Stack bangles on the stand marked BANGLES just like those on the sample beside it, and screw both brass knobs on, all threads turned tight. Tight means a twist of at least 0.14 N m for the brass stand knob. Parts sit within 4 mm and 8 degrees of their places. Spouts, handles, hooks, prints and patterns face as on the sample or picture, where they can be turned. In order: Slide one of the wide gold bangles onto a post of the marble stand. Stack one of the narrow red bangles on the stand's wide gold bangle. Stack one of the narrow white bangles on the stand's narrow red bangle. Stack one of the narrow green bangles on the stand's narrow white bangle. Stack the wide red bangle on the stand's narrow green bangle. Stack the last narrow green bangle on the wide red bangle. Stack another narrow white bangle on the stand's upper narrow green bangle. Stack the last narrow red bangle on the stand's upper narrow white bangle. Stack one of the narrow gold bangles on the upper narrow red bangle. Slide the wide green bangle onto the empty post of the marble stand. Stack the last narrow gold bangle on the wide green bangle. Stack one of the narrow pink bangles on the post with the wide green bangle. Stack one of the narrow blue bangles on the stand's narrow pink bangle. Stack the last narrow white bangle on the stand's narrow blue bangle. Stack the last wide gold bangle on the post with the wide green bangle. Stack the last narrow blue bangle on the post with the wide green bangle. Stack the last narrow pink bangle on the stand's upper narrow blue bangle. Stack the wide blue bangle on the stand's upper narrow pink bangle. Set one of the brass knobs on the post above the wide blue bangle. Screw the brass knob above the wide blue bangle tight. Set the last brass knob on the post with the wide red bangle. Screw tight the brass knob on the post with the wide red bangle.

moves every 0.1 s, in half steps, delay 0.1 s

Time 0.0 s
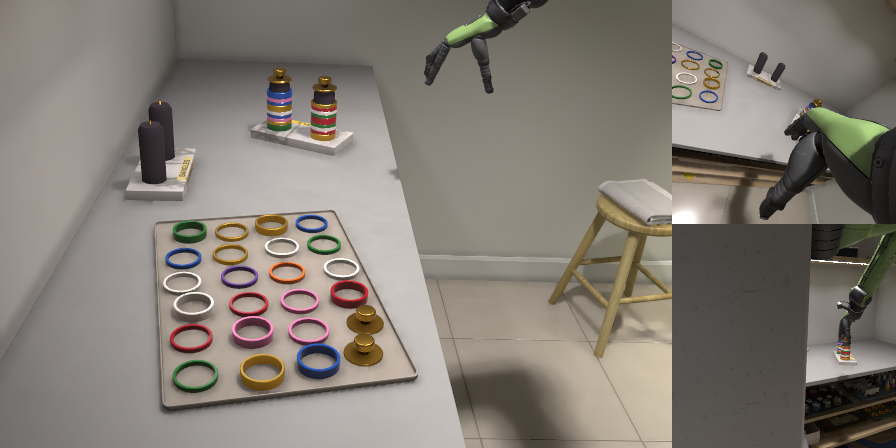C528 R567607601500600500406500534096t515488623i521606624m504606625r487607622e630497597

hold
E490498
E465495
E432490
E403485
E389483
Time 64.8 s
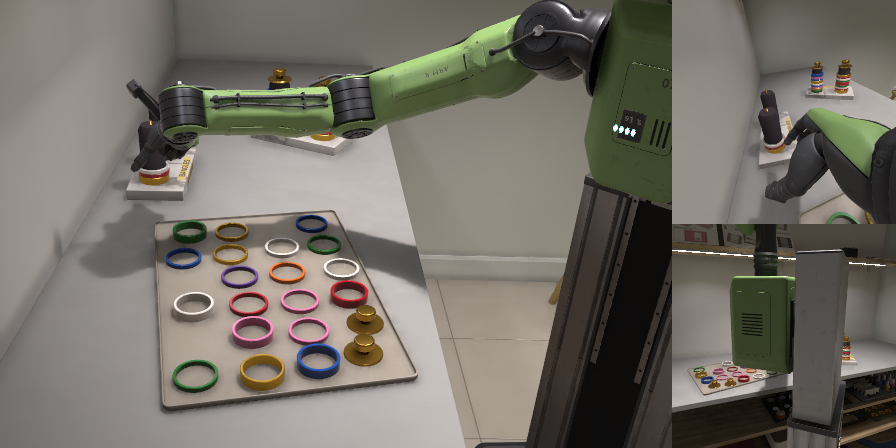C528 R425633557439576522534500594044t515506625i515587625m506543575r490540566e514603547

hold
hold
hold
B500500504
B499500514
B498500528
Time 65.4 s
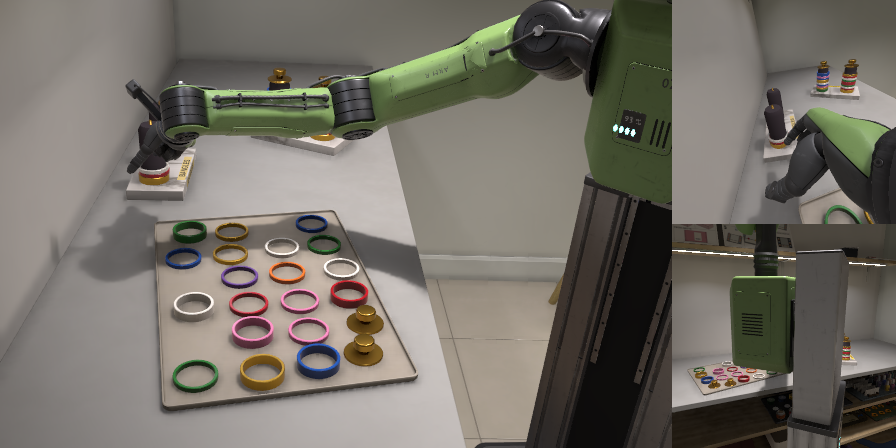C528 R424633554439576520530500595044t515506625i515587625m506543575r490540566e514603546

R501500496500500500500 B497500543
B496500555
R501498496 B495500563
B495500568
B495500571
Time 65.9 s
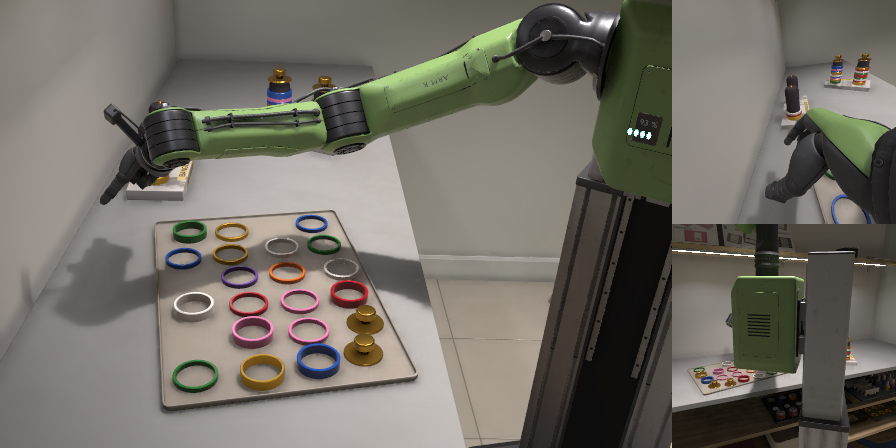C528 R419633519436577508514500599044t515506625i515587625m506543575r490540566e509603528

B495500571
R501500498 B495500567
B495500559
B496500549
R499500502 B497500537
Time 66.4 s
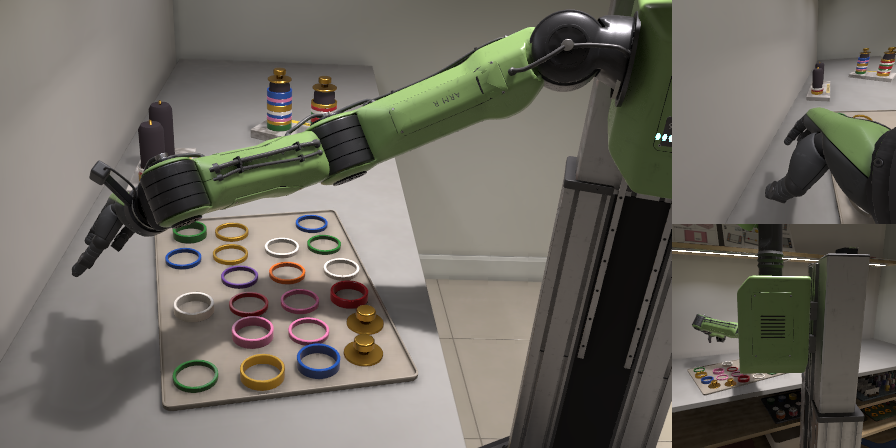C528 R423633468436577492488500599044t515506625i515587625m506543575r490540566e508603499

R499500502 B499500522
R499500502 B500500508
R498500503
hold
hold
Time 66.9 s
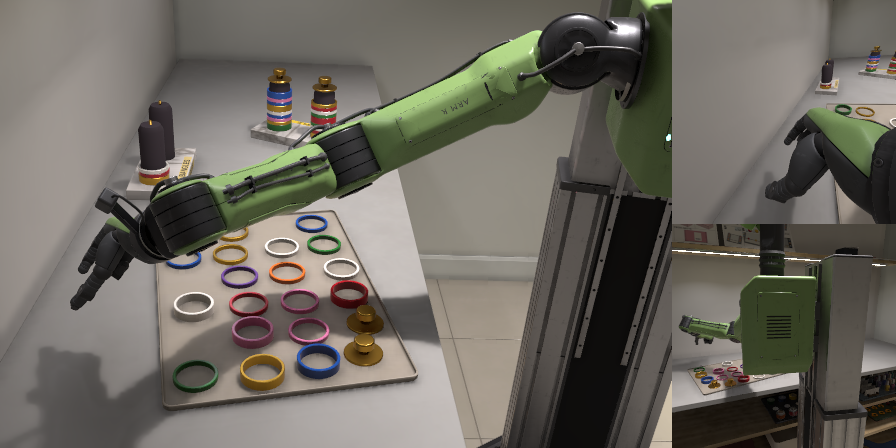C528 R426633453437577487481500598044t515506625i515587625m506543575r490540566e509603490

hold
R503500500
R517506497503498500500
R536512491504496501500
R558520485509492501500
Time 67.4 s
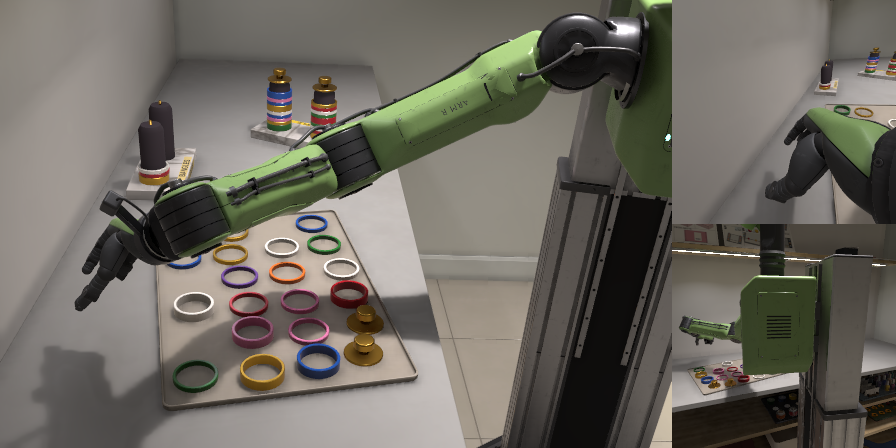C528 R429634453437577488480499598044t515506625i515587625m506543575r490540566e509604491

R576526483509486501500
R589530483507484500500
R593530484504482501500
R595530485500480500500
R595532485497480498500
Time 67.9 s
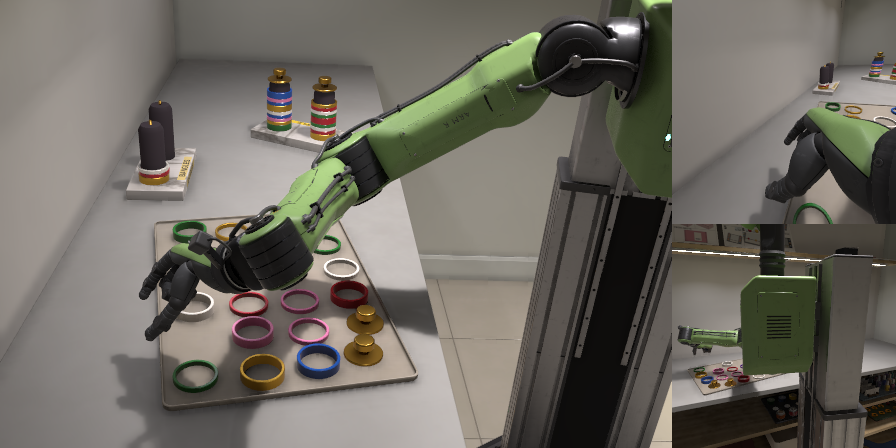C528 R451641449437576484466492594044t515506625i515587625m506543575r490540566e513611500

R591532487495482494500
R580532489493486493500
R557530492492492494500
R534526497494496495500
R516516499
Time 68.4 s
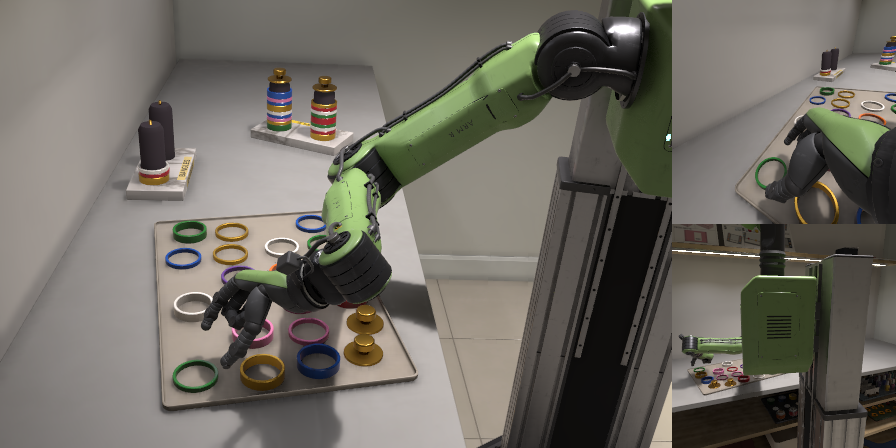C528 R471649446443577472455499589044t515506625i515587625m506543575r490540566e518617508

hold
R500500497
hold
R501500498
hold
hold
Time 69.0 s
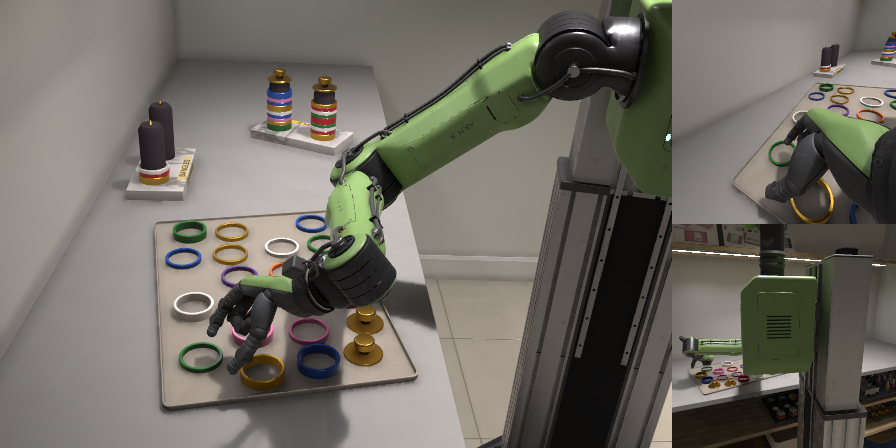C528 R473651446444578471454500589044t515506625i515587625m506543575r490540566e519618509

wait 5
R494490488500498500500
R483476475500494500500
R474462461500490500500
R465450453499486502500
R463444449499486502500
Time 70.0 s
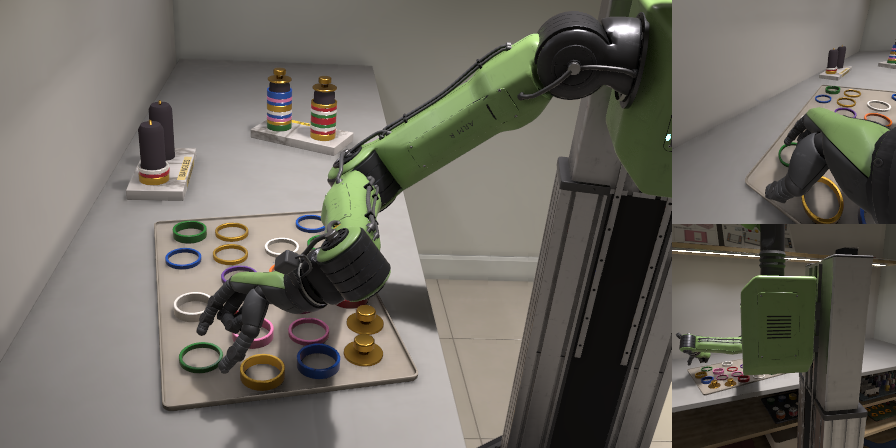C528 R469646441445578469451500587044t515506625i515587625m506543575r490540566e518617505

R465446450499486502500
R473458463499488502500
R483472475499492502500
R491486489
hold
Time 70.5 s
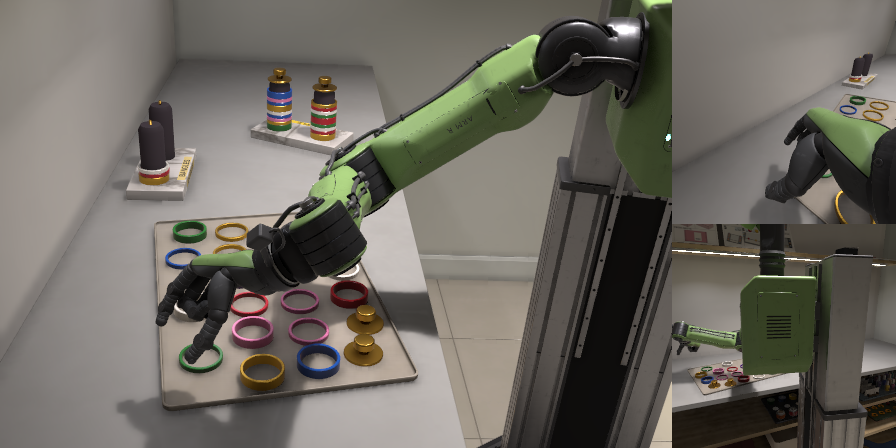C528 R461634429448577462441500581044t515506625i515587625m506543575r490540566e515614497

hold
hold
B499500497
B497500488
B495500482
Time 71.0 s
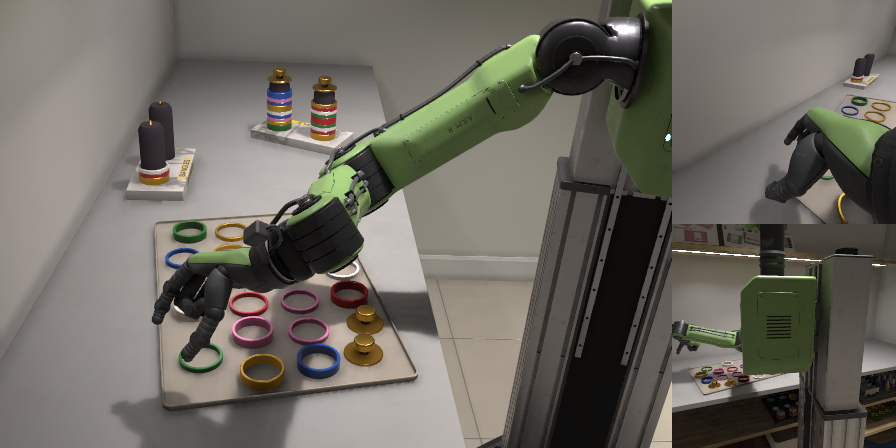C528 R460634430448577462441500581044t515506625i515587625m506543575r490540566e515614497

B496500485
hold
hold
R501502498 B500500500
R509510511500504500500
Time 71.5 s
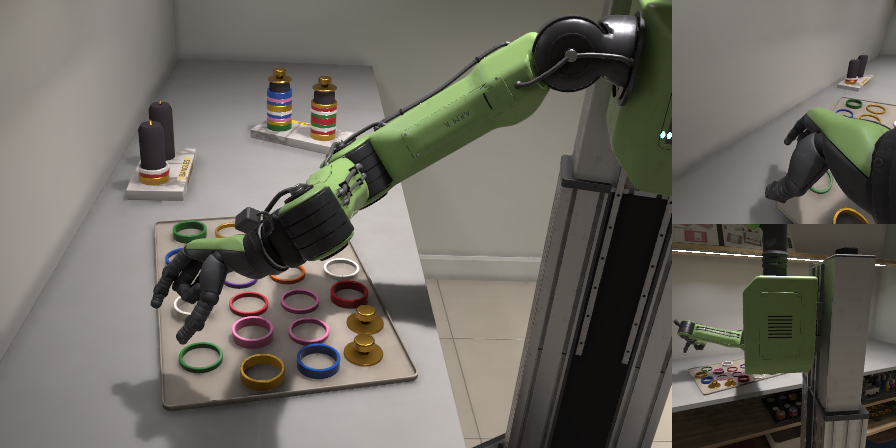C528 R458634437447577464444500583044t515506625i515587625m506543575r490540566e515614503

R520520528502506501500
R535536542503510499500
R542548552503514499500
R546554557503514499500
R543552555501514498500
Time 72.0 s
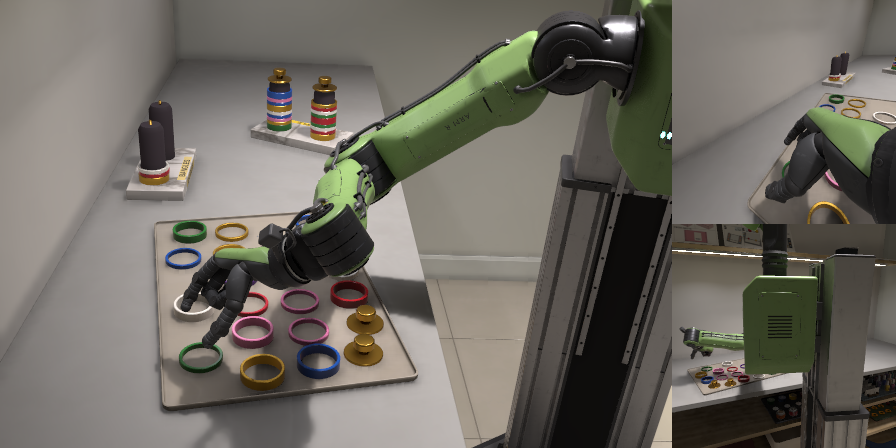C528 R466643448444577470452498588044t515506625i515587625m506543575r490540566e517615510

R533542541499514497500
R519530522498512496500
R509516508
hold
hold
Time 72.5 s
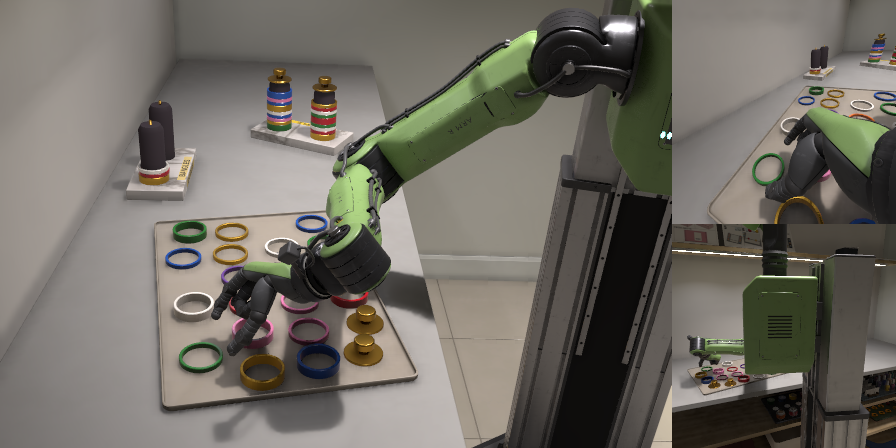C528 R472651456442578475460500592044t515506625i515587625m506543575r490540566e520618516

hold
hold
R482506495500502500500
R466512494
R464520496500496500500
R473524497500492500500
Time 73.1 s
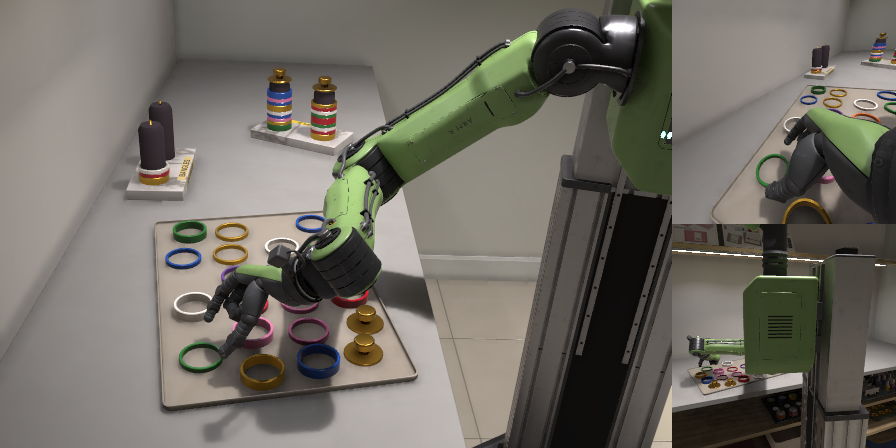C528 R468652455442578476461500592044t515506625i515587625m506543575r490540566e520619514

R487522501500490500500
R497518501500490500500
R500514500500492500500
R500514500500492500500
R500512500500492500500
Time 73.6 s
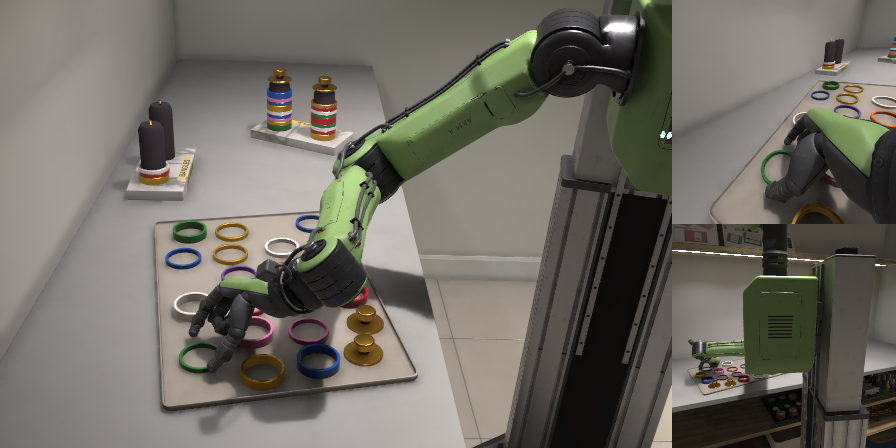C528 R465658455445578471454500589044t515506625i515587625m506543575r490540566e520618517

R502510501500492500500
hold
R500502500t499499500i500499500
Rt499501500i500497500m500500498r500500498
Rm500500497
Ri500497500r500500497
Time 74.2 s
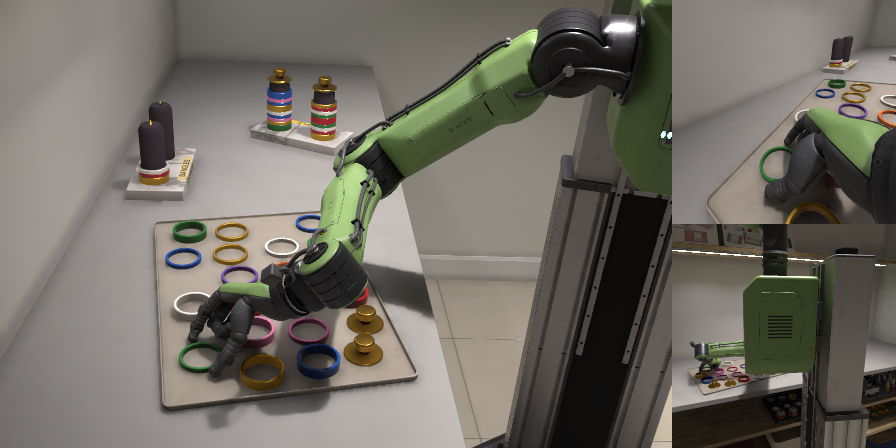C528 R465660455446578468449500586044t516506625i515587625m506543574r490540566e521618519

R498500499500502500500m500500498
R498498499
R498498499500502500500t499502500i500498500
hold
Ri500498500
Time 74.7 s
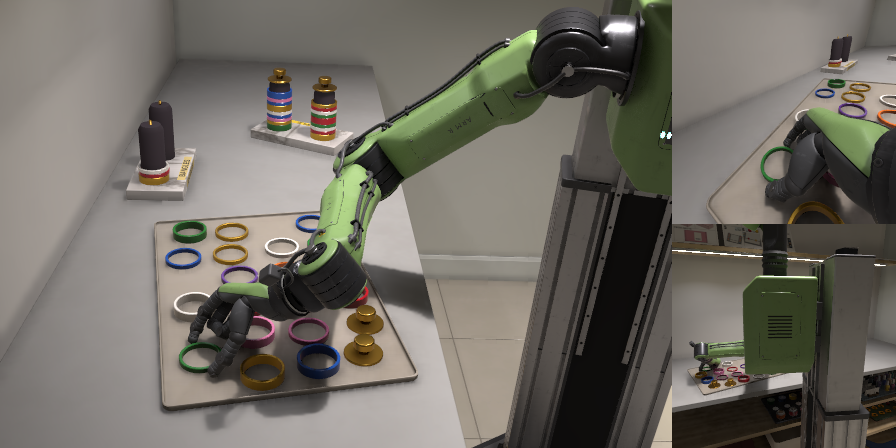C528 R465660454446578469450500587041t515508625i515584625m506544571r490540563e521618518

Rt500502500
Ri500498500
Rt500502500
Ri500498500
Rt500502500i500499500
R500498500500502500500t500501500i500501500m500500501r500500501
R501498503t500500499i500502500m500500502r500500502
R501500503500502500500t500499500i500503500m500500503r500500503
hold
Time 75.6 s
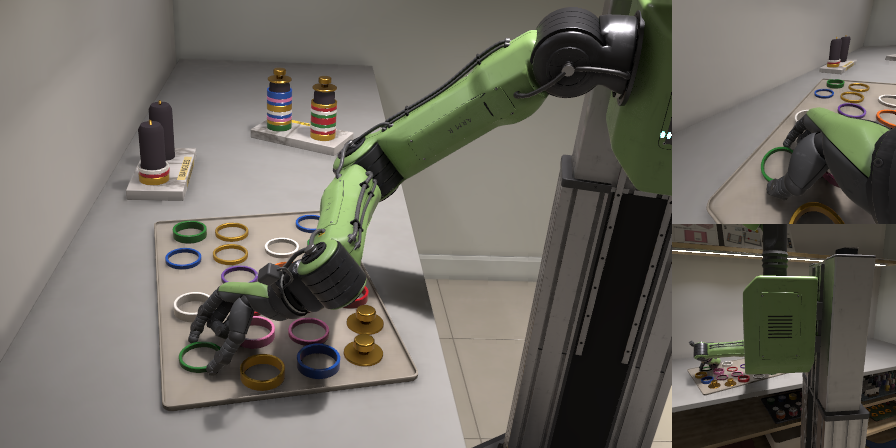C528 R465660454445578469451500587037t515510625i515582625m506543572r490540564e520618518

Rt500499500
R501498498
hold
R500500500
hold
R500502500500498500500
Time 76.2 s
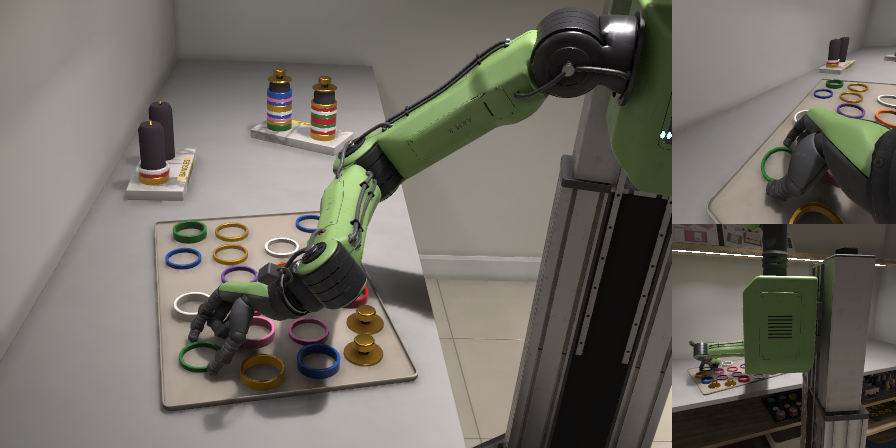C528 R465659454445578469451500587040t515509624i515584625m506544574r490540566e521618518

R500502500
hold
hold
Rt500505500i500495500
hold
Ri500495500
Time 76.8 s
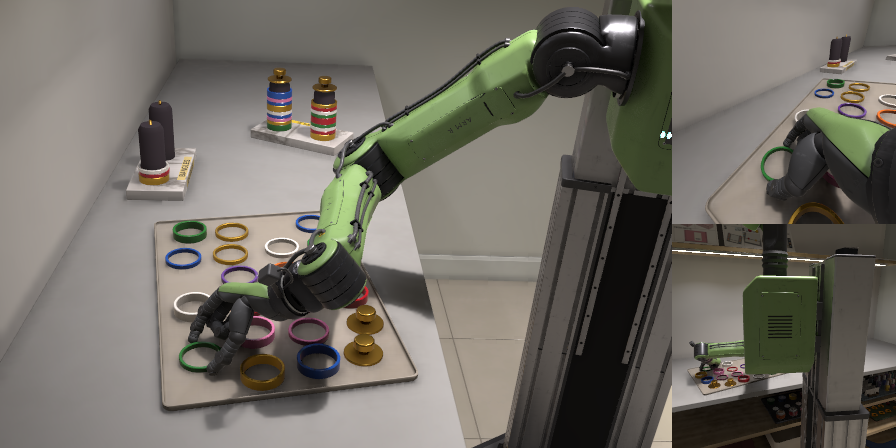C528 R465660455446578469451500587037t515511624i515582625m506544574r490540566e521618518

Rt500502500i500498500
Rm500500499r500500498
Rm500500498
Rm500500497r500500498
Rr500500498
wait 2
R503492499500506500500
R501480498500512500500
R499468494502514501500
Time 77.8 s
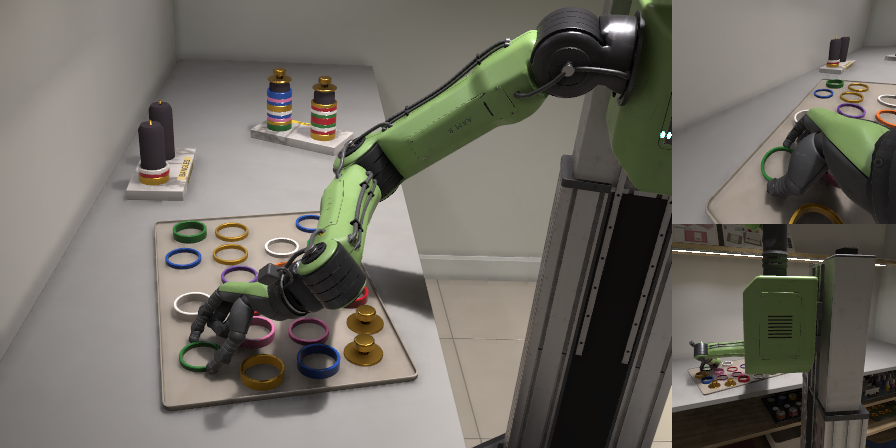C528 R465659455445578470452500588036t515511624i515581625m506544571r490540563e521618517

R497456491502512501500
R485442478
R474428463
R467422456500496500500
R464420452500490500500
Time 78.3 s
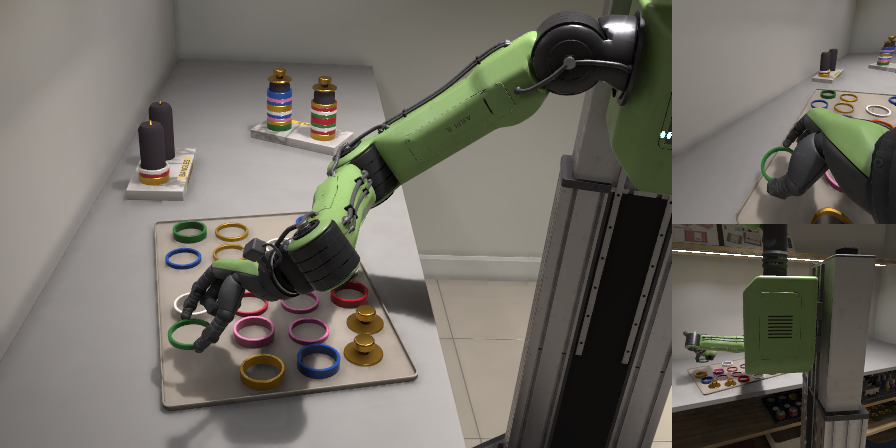C528 R461645450443578475459499591036t515511624i515581625m506544571r490540563e518616509

R463420454499488502500
R465422455499486502500
R467426459500484500500
R470432461500484500500
R477448470499488502500
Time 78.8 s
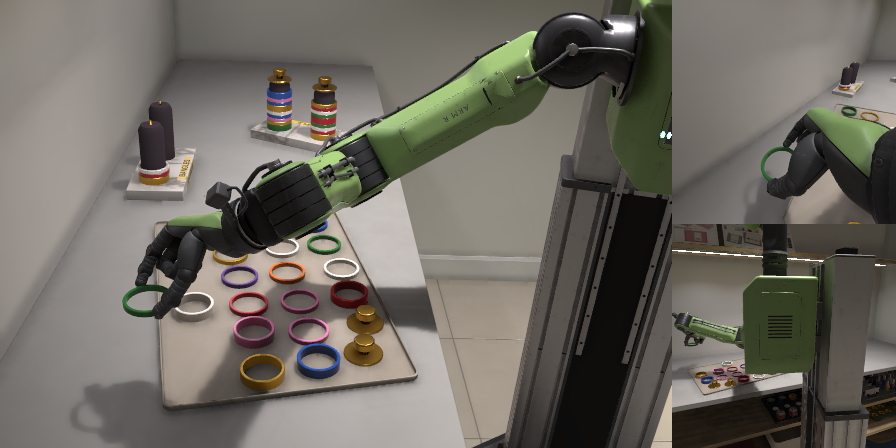C528 R452624437446578468449500586036t515511624i515581625m506544571r490540563e512610497

R486464481499490502500
R494482491
hold
hold
hold
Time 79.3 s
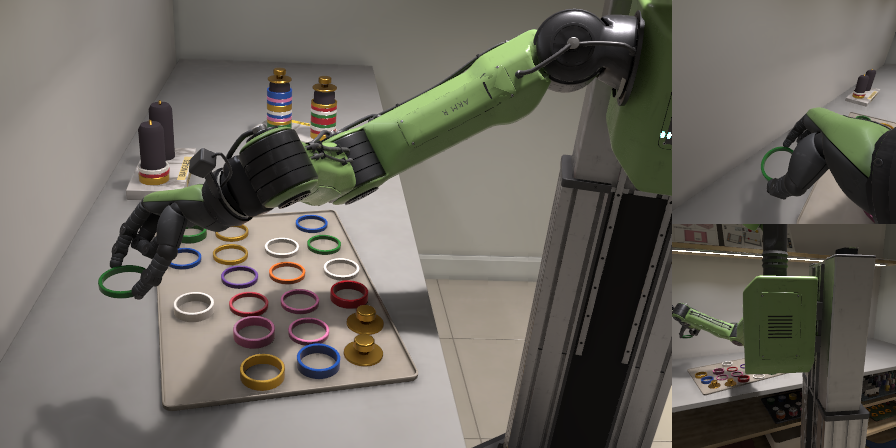C528 R448616432449578464443500582036t515511624i515581625m506544571r490540563e511607493

hold
B497500503
B489500510
B478500521
R502496504 B467499532
R503496502 B457498542
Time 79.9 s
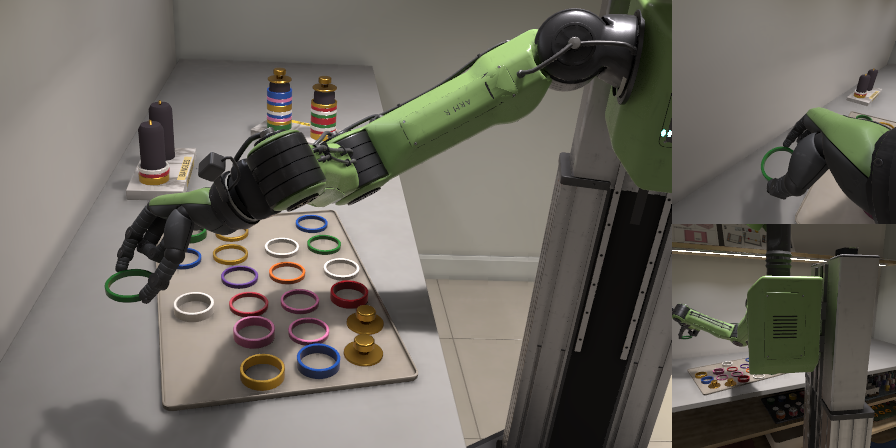C528 R451616431450578463440500580036t515511624i515581625m506544571r490540563e513607494

B448498550
B442497554
B438497559
B436496560
R501500499500500500500 B436496560
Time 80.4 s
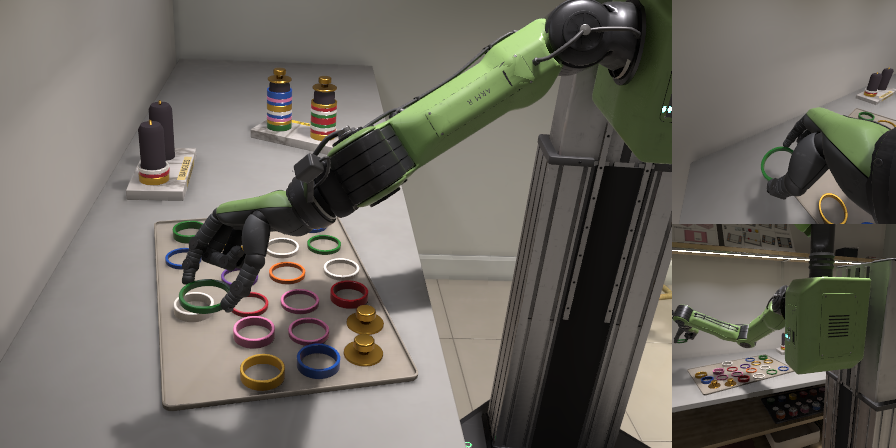C528 R475616427458578453426500567036t515511624i515581625m506544571r490540563e522607500

R502500499 B438497557
B443497552
B450498548
B458498540
R500502496 B468499530
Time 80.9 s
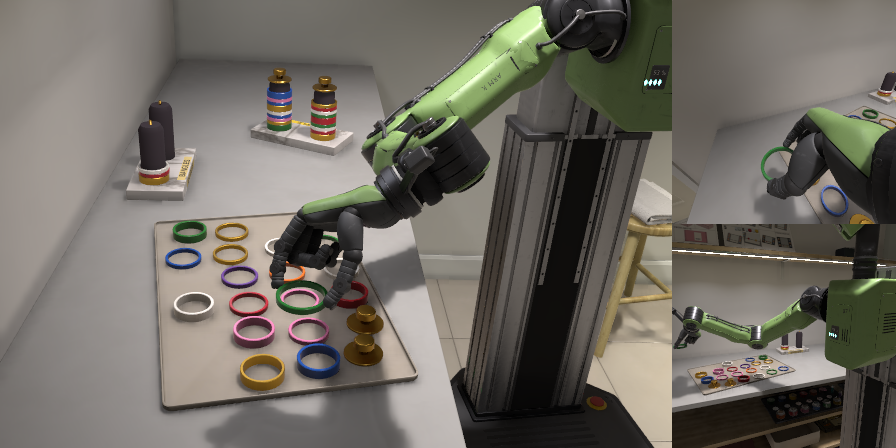C528 R500616428469578445413500550036t515511624i515581625m506544571r490540563e531607509

R499502498 B479499519
B490499508
R498502496 B498499498
B500499487
B499499476
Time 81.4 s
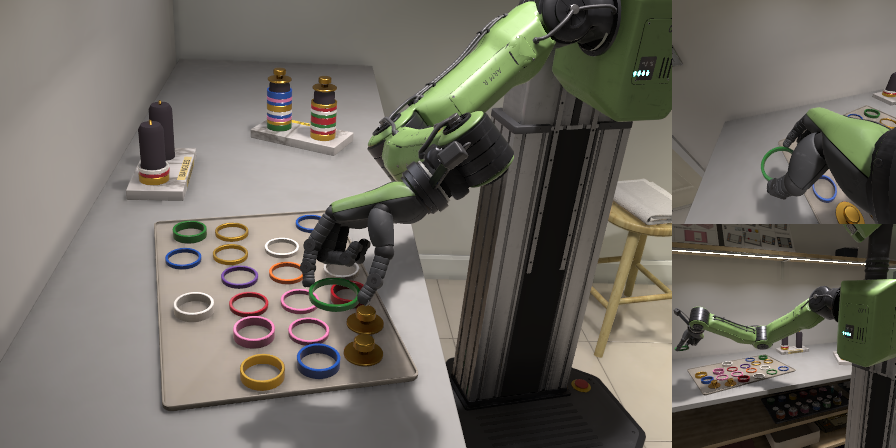C528 R507616430472578444410500544036t515511624i515581625m506544571r490540563e533607513

B498500465
R499498505 B498500455
R499500503500500500500 B497500447
R500500500 B497500440
B496500433
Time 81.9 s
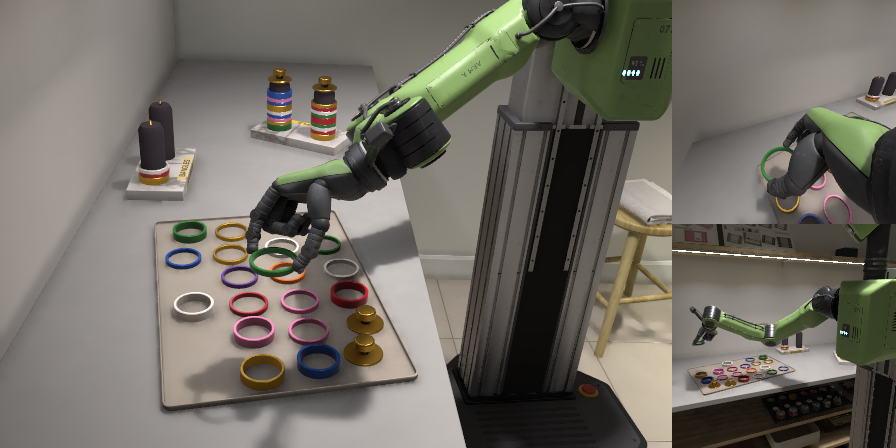C528 R486616450464578448418500557036t515511624i515581625m506544571r490540563e524607529

B496500428
R500500503 B496500424
B496500421
B495500421
B495500422
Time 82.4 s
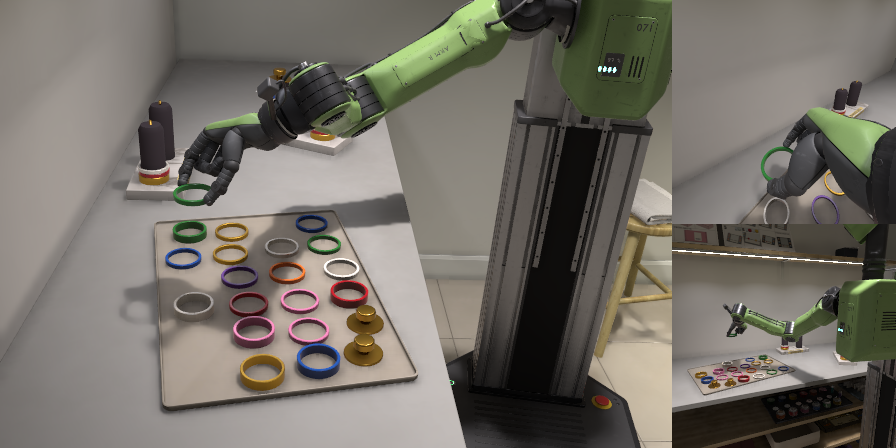C528 R455616497451578460437500577036t515511624i515581625m506544571r490540563e513607562

B496500425
B496500428
B496500434
R500498500 B496500441
B497500449
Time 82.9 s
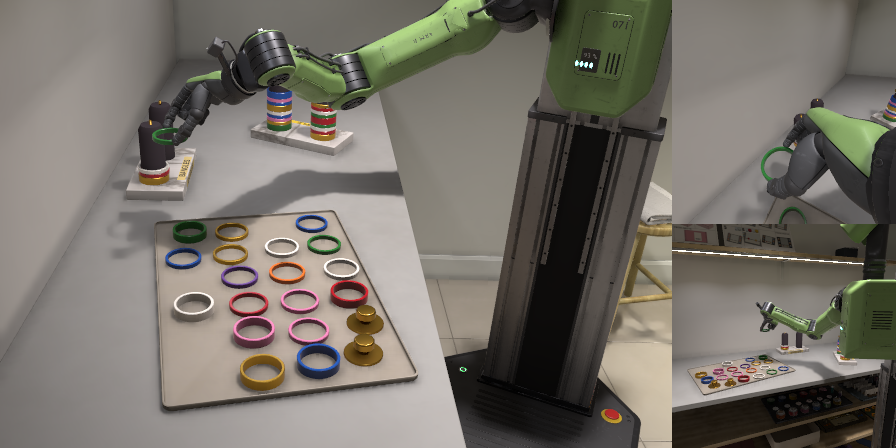C528 R438616551442578475460500592036t515511624i515581625m506544571r490540563e512607598

B498499458
R503500499 B498499468
B498499479
R502500499 B499499489
R500498498
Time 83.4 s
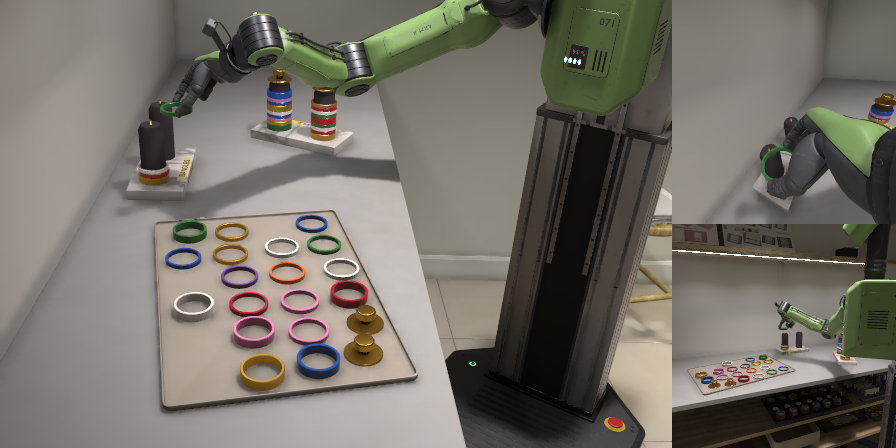C528 R435616581439578484474500597036t515511624i515581625m506544571r490540563e515607616

hold
R500500498
hold
hold
hold
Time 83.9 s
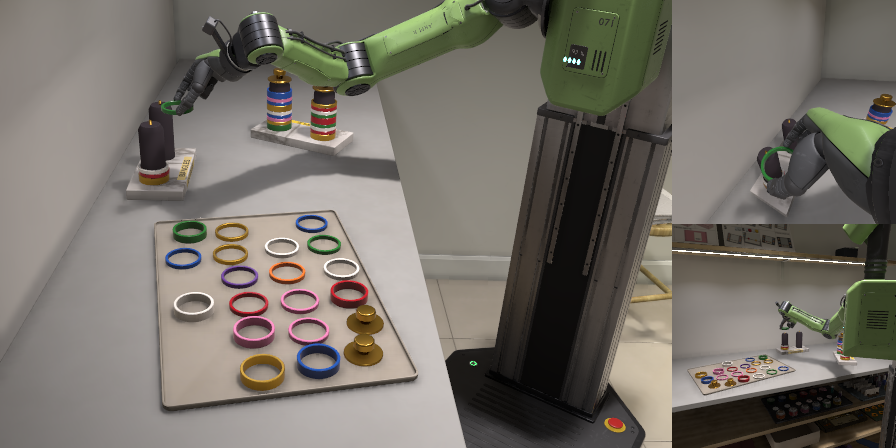C528 R435616582439578484475500597036t515511624i515581625m506544571r490540563e515607617

R487504501 B500500500
R474508504500498500500
R461510507500496500500
R455512510500494500500
R463512510500494500500
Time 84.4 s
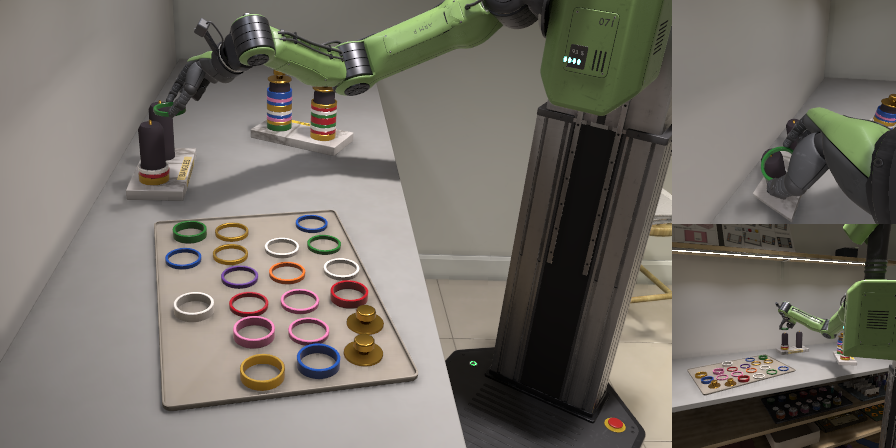C528 R430617582440578483473500596036t515511624i515581625m506544571r490540563e515606616

R473508508500496502500
hold
R498500501
hold
Rt499503500i500497500
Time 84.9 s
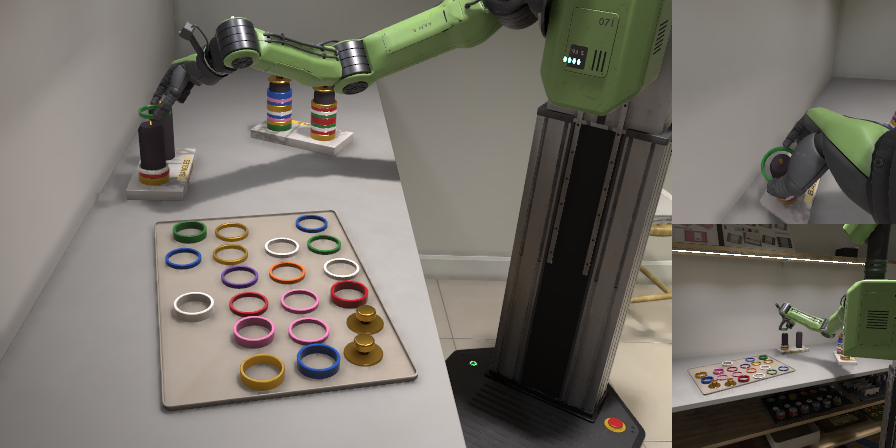C528 R424619584440578481470500595036t515511624i515581625m506544571r490540563e514605615

hold
hold
hold
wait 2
R491506510500502500500
R481512520
